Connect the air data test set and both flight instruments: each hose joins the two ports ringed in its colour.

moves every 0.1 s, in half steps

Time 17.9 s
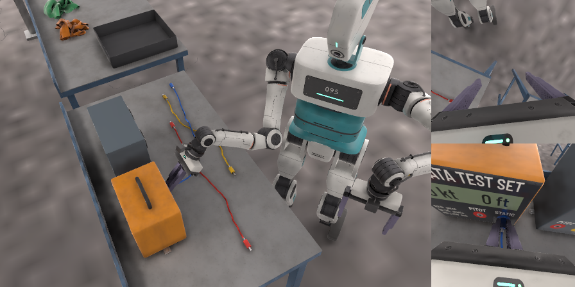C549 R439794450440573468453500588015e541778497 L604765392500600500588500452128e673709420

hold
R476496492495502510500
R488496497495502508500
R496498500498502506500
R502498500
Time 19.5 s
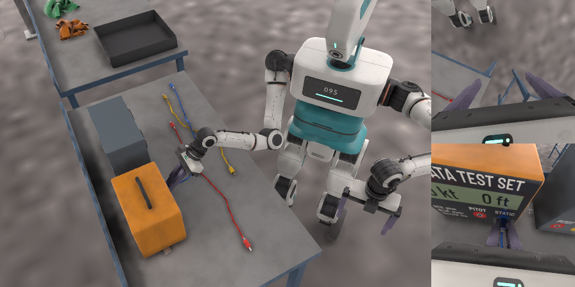C549 R439794450438572468454500589015e543779497 L603765392500600500588500452128e672709420

hold
hold
R500500500500500500515
hold
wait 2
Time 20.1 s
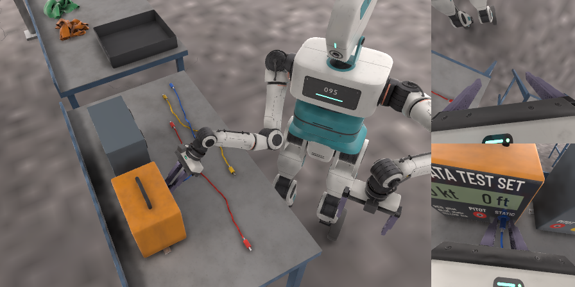C549 R439794450438572468454500589030e543779497 L603765392500600500588500452128e672709420

hold
R508490505
R519474509500498500500
R530464508500490500500
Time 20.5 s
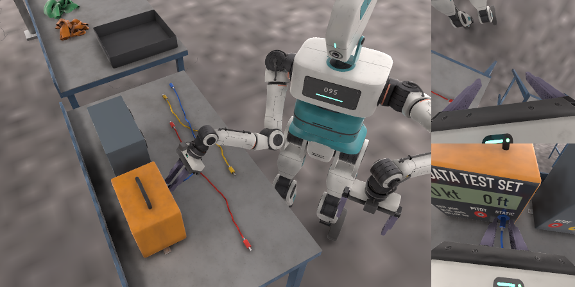C549 R441791451438572467453500588030e544779497 L603765392500600500588500452128e672709420

R536462502500478500506
R545468487500470498500
R556476472500464498500
R561484460500462500500e497510510
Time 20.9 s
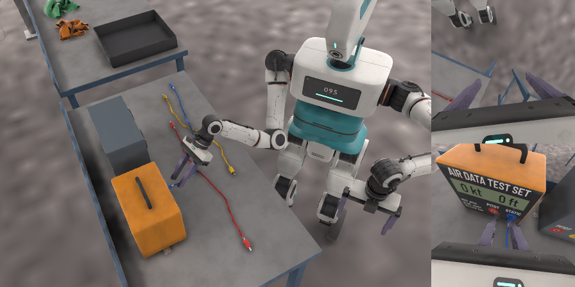C549 R451784449447572455435500576036e546778496 L603765392500600500588500452128e672709420

R561494456502462500500e487518519
R559500454502462498500e491510511
R561500452500462498500e500502502
R561502452500462498500e502498498
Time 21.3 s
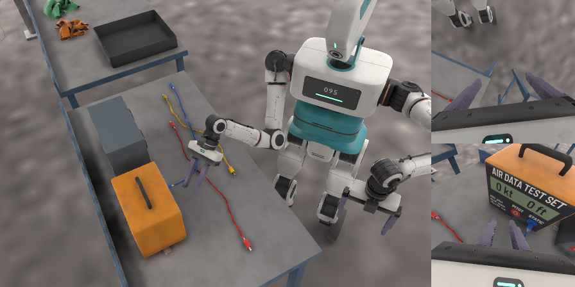C549 R464783438462573442416500555036e545781498 L603765392500600500588500452128e672709420

R561502452500462498500e496500502
R561502452500462498500e481506509
R559502454502462500500e479504509
R559502454500460500500
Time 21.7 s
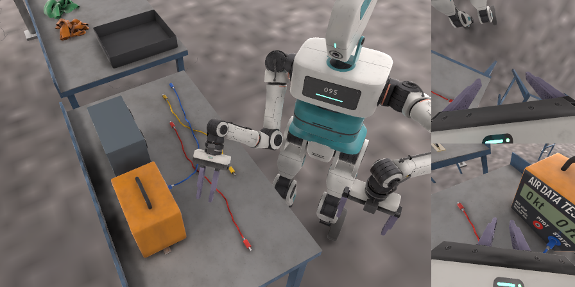C549 R476784429478573436405500532036e542781500 L603765392500600500588500452128e672709420

R561502456500460498500e488494495
R561502456500462498500e478498501
R561504456500462500500e478496501
R561506456500462500500e486488493
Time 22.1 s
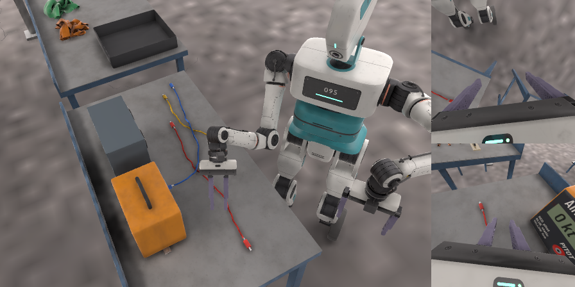C549 R490784419498574433400500502036e539780499 L603765392500600500588500452128e672709420

R561506456500462500500
R559510456500462500500
R557518458500462498500
R547520463500466500500
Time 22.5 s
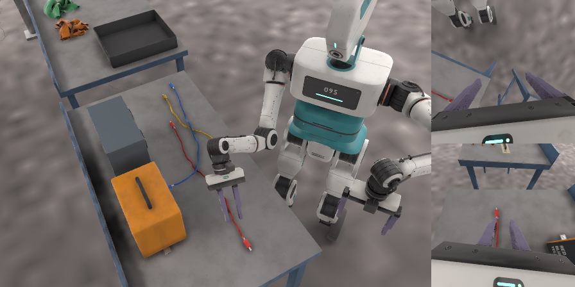C549 R505787408521574436405500469036e537776496 L603765392500600500588500452128e672709420

R534522470500472500500
R523522480500480500500
R515516487500488500500
R509510493500494500500
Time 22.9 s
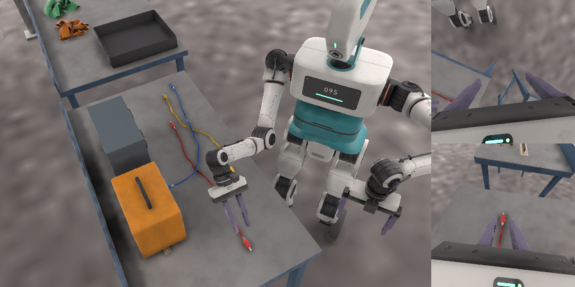C549 R510791403530575441411500455036e535773494 L603765392500600500588500452128e672709419

R504504494
R502502496
hold
hold
R500502500
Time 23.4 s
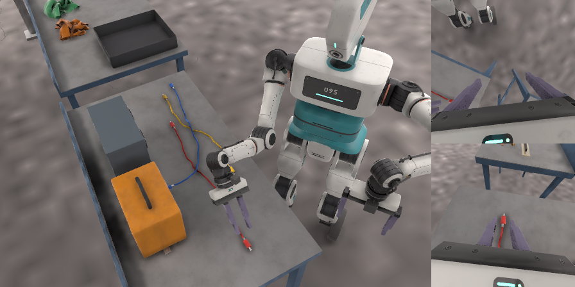C549 R511792402531575441412500453036e535773494 L603765392500600500588500452128e672709420

R503516490
R507532478
R510542473
R510544475
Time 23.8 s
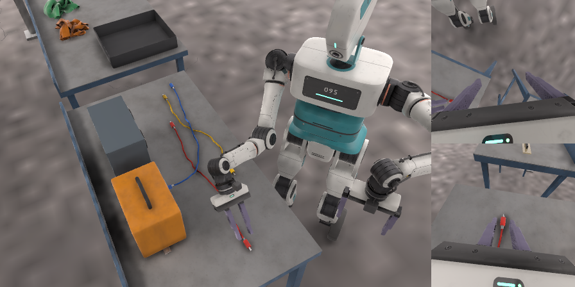C549 R513798398531575441412500453036e535773493 L603765392500600500588500452128e672709420

R509538483498500500500
R507528488
R504518494
R502508498
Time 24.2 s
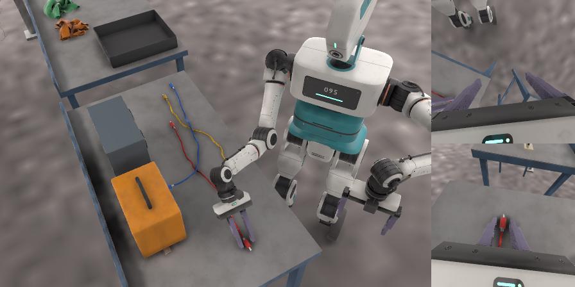C549 R514805395532574441412500453036e536773494 L603765392500600500588500452128e672709420

hold
hold
R500482500
R500460500500498502500
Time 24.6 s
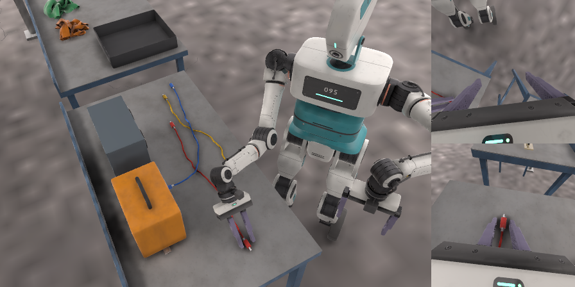C549 R514805395531574441412500453036e536773494 L603765392500600500588500452128e672709420

R496440504501492512500
R489430515500484524500
R473436542501472540500
R459452569505464550500
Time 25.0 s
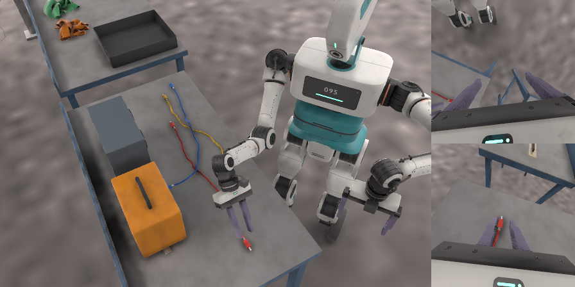C549 R511790400524580445420484443036e534770492 L604765392500600500588500452128e672709419

R450472585507458551500
R448486591509456551500e445518536
R446496593513454549500
R446500595515452547500e435512550
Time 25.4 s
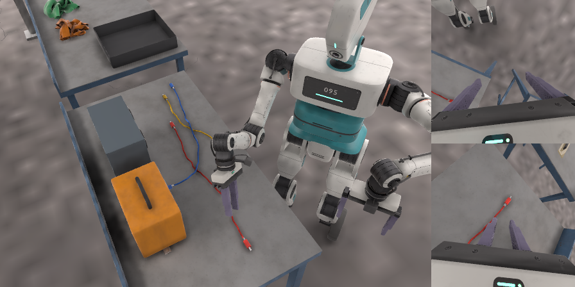C549 R502785416509588453448464423036e523774500 L603765392500600500588500452128e672709420

R444498594517450543500e401498574
R443500596521450542500e376476592
R445502601526448538500e379458596
R447502601528446534500e400450592
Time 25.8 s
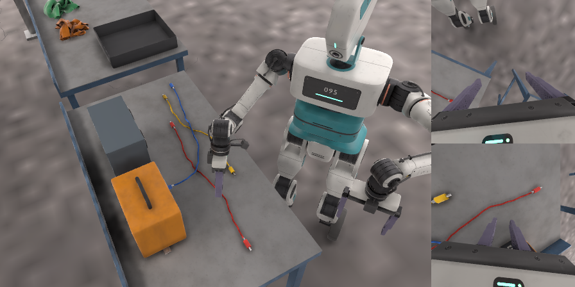C549 R490785437493594467493466406036e500770518 L603765392500600500588500452128e672709420

R445500601530446530500e416442585
R445498601532446528500e430438582
R445498601534446524500e445438577
R447498599537448518500e455438571
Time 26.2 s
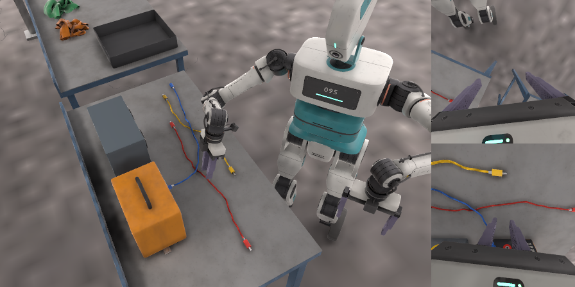C549 R476785462479597485543496410036e484757537 L603765392500600500588500452128e672709420

R447496599539448515500e464438566
R447496599541446513500e474444562
R449496599544448507500e480444561
R449494599544448503500e486446557
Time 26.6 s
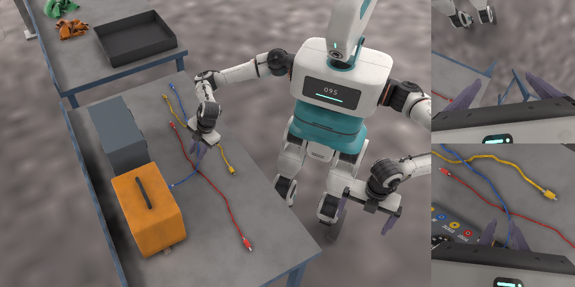C549 R465784484471596505574526438036e478744551 L603765392500600500588500452128e672709420

R449494599544448499500e490446553
R451496597546450495500e495450550
R451494597547452493500e499456546
R451494597547452489500e501456544
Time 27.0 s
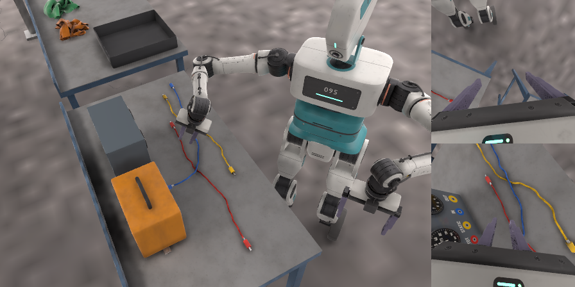C549 R455783504468592523590537476036e476733563 L603765392500600500588500452128e672709419

R451496597547454483500e502462534
R454500595547454481500e504472532
R456510593548456477500e504484528
R458520589548458475500e503494518
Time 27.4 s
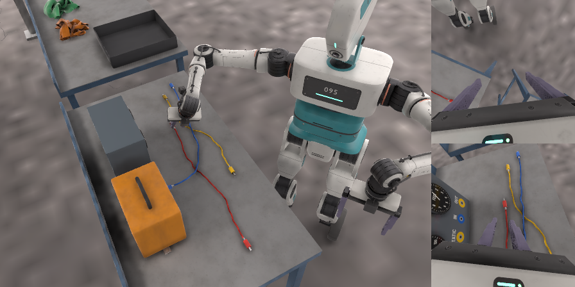C549 R443783528468583546594522526036e478727571 L603765392500600500588500452128e672709420

R465530572542466477500
R477534549531474482500
R486532527517486491500
R493526512
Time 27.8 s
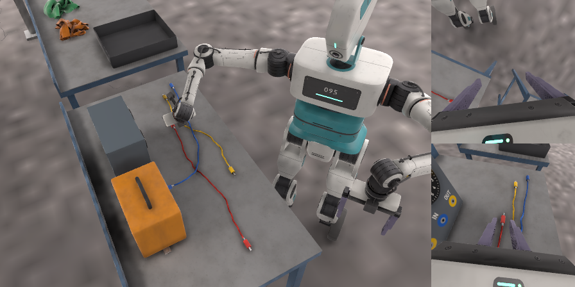C549 R438790540469575559589500546036e478728572 L603765392500600500588500452128e672709420

R498516504500498500500
R500508502
hold
hold
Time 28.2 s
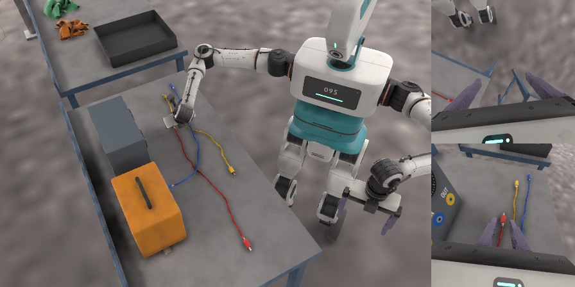C549 R437792540469574559588500547036e478728572 L603765392500600500588500452128e672709420

hold
R495514512
R490530523
R488542529500502500500
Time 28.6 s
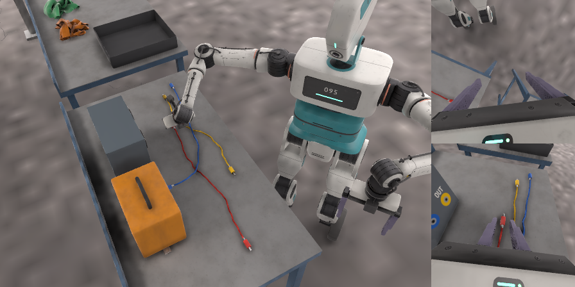C549 R436797544469575559588500547036e478728573 L603765392500600500588500452128e672709419

R488546523
R491538517
R495526512
R498516506
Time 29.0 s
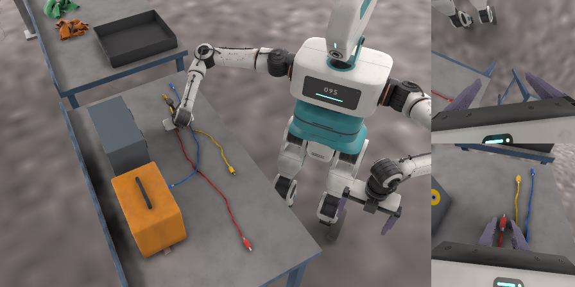C549 R434804547469574559589500546036e479730574 L603765392500600500588500452128e672709419

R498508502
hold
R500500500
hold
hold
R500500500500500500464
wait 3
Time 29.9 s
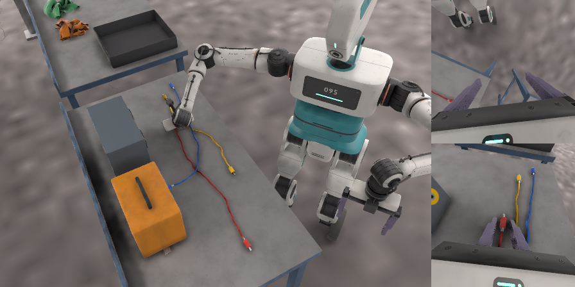C549 R434805547469575559589500546036e479730574 L603765392500600500588500452128e672709420

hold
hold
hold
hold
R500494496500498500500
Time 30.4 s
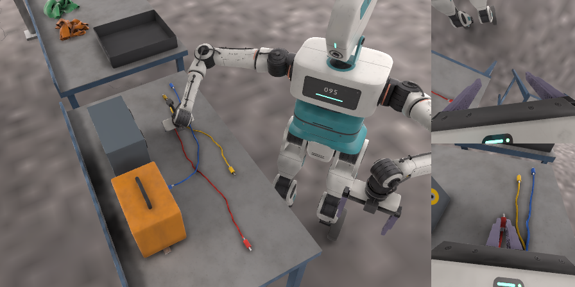C549 R434805547469575559588500547015e479730574 L603765392500600500588500452128e672709420

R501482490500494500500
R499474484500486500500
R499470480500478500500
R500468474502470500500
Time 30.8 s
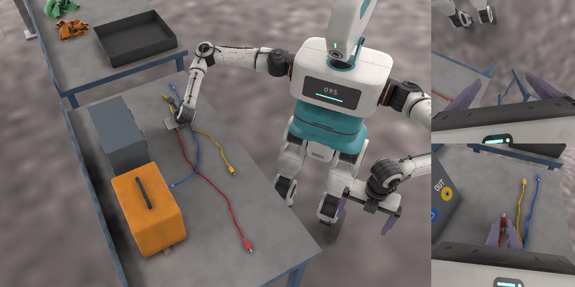C549 R434799543461575554581500558017e479729576 L603765392500600500588500452128e672709420

R498466466502466500500
R499468462500464500500
R499472458500462500500
R501476452500462500500
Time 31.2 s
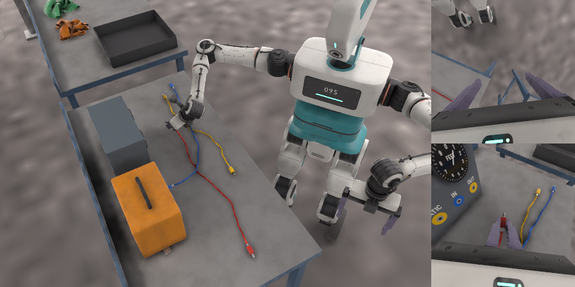C549 R434793536449574543565500576015e480727579 L603765392500600500588500452128e672709420

R501480450500462500500
R501482450500462500500
R501484448500462500500
R504488446498462500500
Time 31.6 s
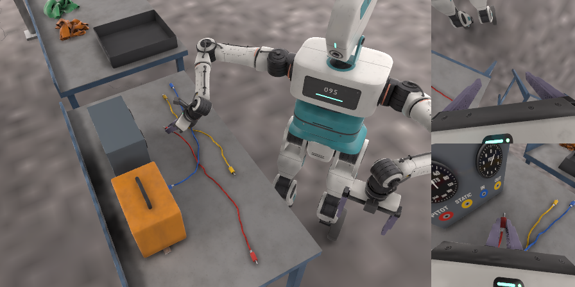C549 R434788523438574525536500593015e481727580 L603765392500600500588500452128e672709420

R504490446498462500500
R504490446500462500500
R504492446500462500500
R504494446500462500500
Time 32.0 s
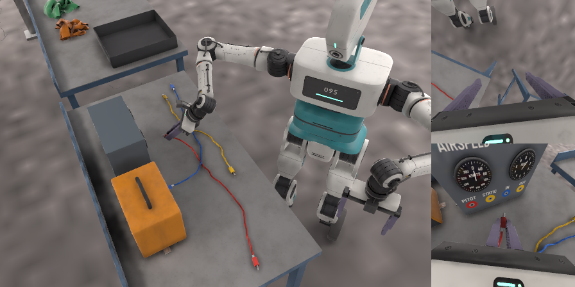C549 R435786511433574505508500600015e481726582 L603765392500600500588500452128e672709420

R502496446500462500500
R498498444498462500500
R494504445498462500500
R487510449500462500500
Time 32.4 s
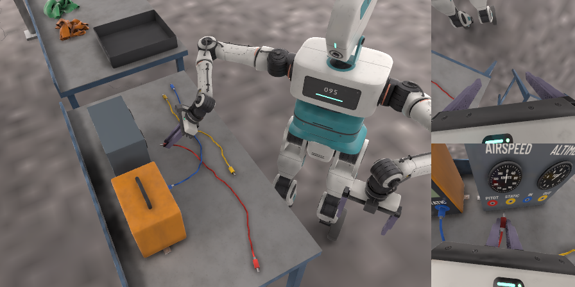C549 R434787499434574486478500598015e482726583 L603765392500600500588500452128e672709420

R479516455500462500500
R478520466498466500500
R479520479498472500500
R481518485500480500500
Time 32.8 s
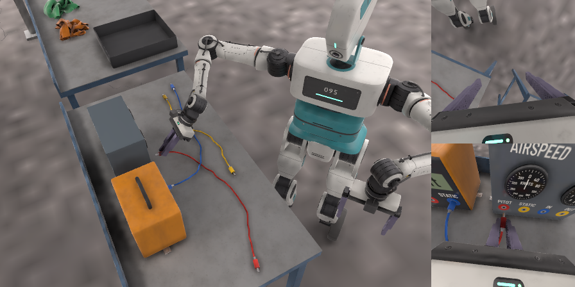C549 R430790492439574472458500591015e482726584 L603765392500600500588500452128e672709420

R483516489500490500500
R486514493
R492508495
hold
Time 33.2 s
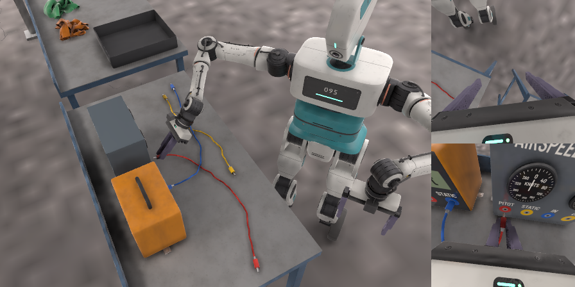C549 R427793490441574469454500589015e482726583 L603765392500600500588500452128e672709420

R498500500
hold
hold
hold
R498502502505500492500
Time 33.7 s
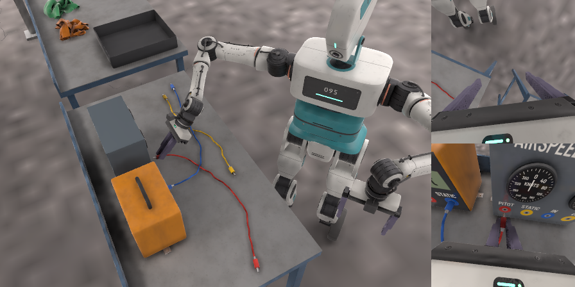C549 R427794490441575469454500589015e482726583 L603765392500600500588500452128e672709419

R496502500509500483500
R494502498511500479500
R494500498511500479500
R494498498509500483500
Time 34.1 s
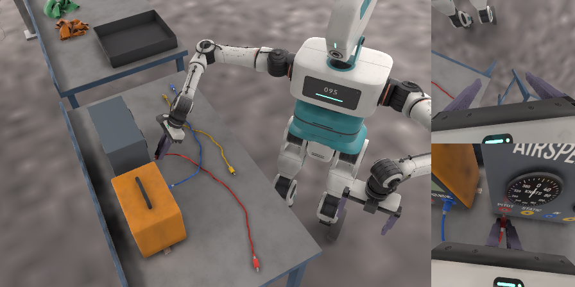C549 R426794490452584475454500589015e480727578 L603765392500600500588500452128e672709420

R494498498507500486500e492494475 Le498500500
R492498495505500492500
R488498493
R488502495
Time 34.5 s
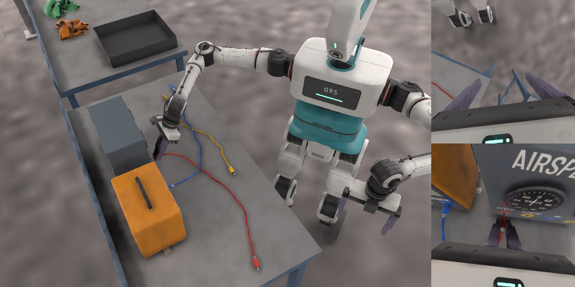C549 R423794489458588478454500589015e478726574 L603765392500600500588500452128e672709420

R486500495
R486500493
R486500493
R488500495
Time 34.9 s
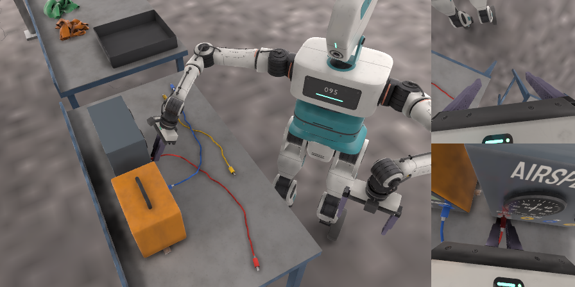C549 R422793488458588478454500589015e478727572 L604765392500600500588500452128e672709420

hold
hold
R486500495
R481500491498500504500
R477498488
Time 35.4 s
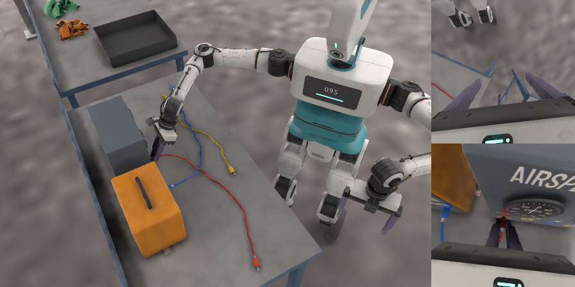C549 R421793488459589479454500589015e478727571 L604765392500600500588500452128e672709420

R471498486495500508500
R467496486
R467496486
R467496486495500510500
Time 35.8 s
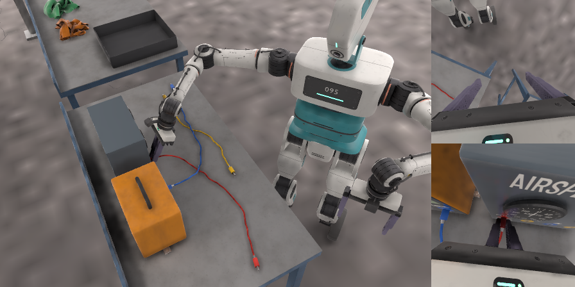C549 R420793487460589479453500589015e477727569 L604765392500600500588500452128e672709420

hold
R477496490493500510500
R488498495495500508500
R496500500496500506500
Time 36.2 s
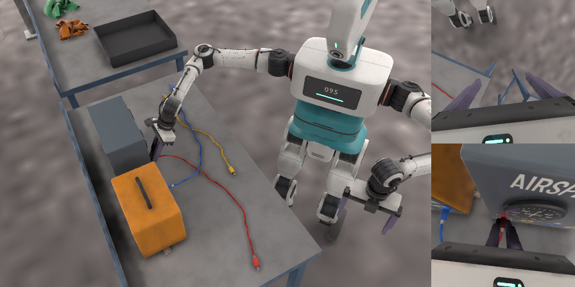C549 R420793487459589479453499589015e477727570 L604765392500600500588500452128e672709420

R502500502498500504500
R502500502
hold
R502500502
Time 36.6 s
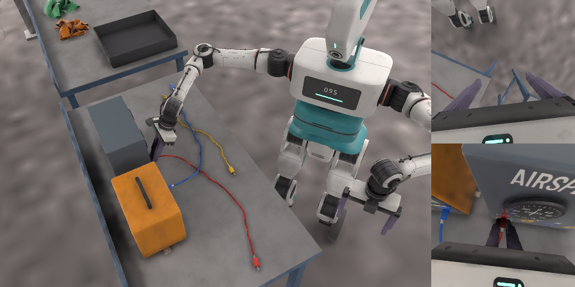C549 R420794487458588478453500588015e478727571 L603765392500600500588500452128e672709419

hold
R502500502500500500515
hold
hold
hold
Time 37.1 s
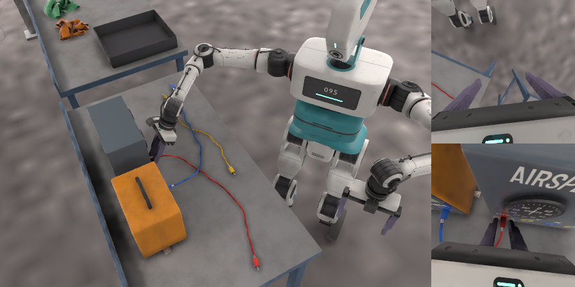C549 R420794487458588478453500588030e478727571 L603765392500600500588500452128e672709420

R502498502
R510484505
R517468511500502500500
R522460528500512500500
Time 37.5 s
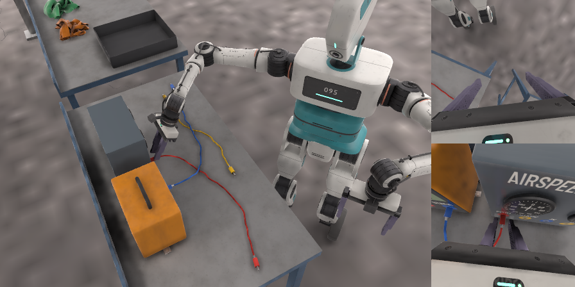C549 R423789489457588479455500589030e478726573 L603765392500600500588500452128e672709420

R525458546498520502506
R522468568498528504500
R514482587500534504500
R508494595500536504500
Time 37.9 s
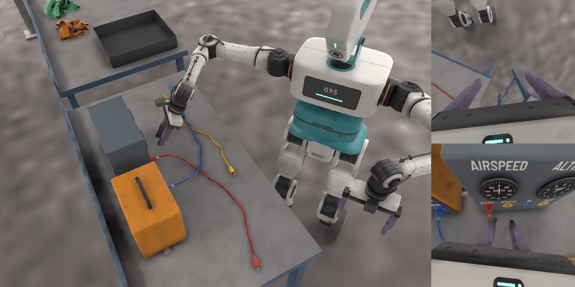C549 R427783506450586488476500597036e482725584 L603765392500600500588500452128e672709420

R504500596500536504500
R504502596500536504500
R504502596500536504500
R503502598502536504500e529500546
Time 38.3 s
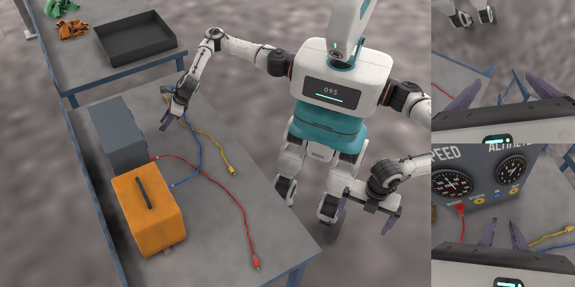C549 R428783527446584502504500600036e489724596 L603765392500600500588500452128e672709420

R503502598502536506500e529502542
R506502597502536506500e531500540
R505502599502536504500e530498534
R505504599502538504500
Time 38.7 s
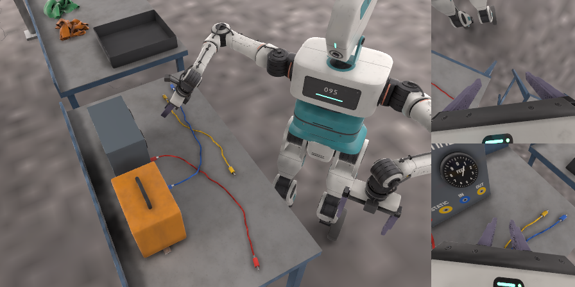C549 R429783549445582518532501595036e496724605 L603765392500600500588500452128e672709420

R505504599502536504500
R507504599504536504500
R507502599504536504500e528500526
R507502599504536504500e527504522
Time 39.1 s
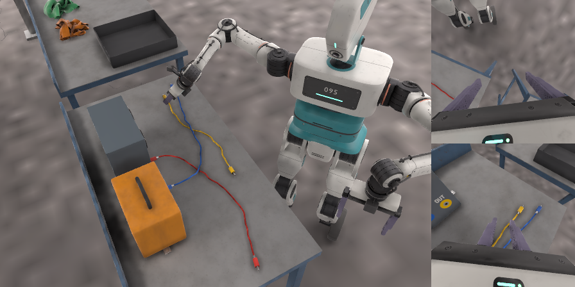C549 R431784571450579534556501583036e503723611 L603765392500600500588500452128e672709420

R508502597504536504500
R507504599506536504500
R506506597504536504500
R506510595504536502500e515502511
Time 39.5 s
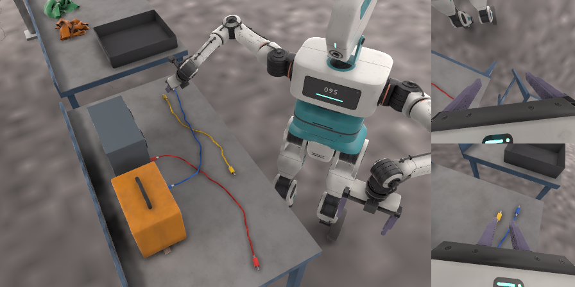C549 R432785593459577549577501564036e509721616 L603765392500600500588500452128e672709420

R506516593504536502500e510504507
R503524576504530502500e500504500
R500526556504524502500
R498522536504516502500
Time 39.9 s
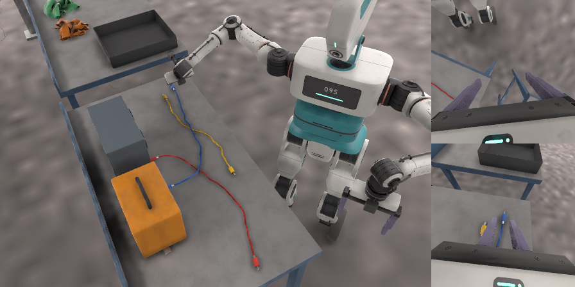C549 R433790608469575559589501546036e509722616 L603765392500600500588500452128e673709419

R496516524502508500500
R497510512
R500504504500500500500
hold
R500500500
